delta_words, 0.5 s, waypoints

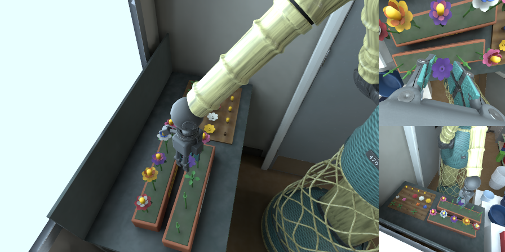R -15 670 400, -1 100 1, 67 0 74, 41. Base. Camera 912, -1 78 63, 100 2 0

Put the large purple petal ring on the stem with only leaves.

R left 3 down 18 near 8 cw 1 close 3 B500500501
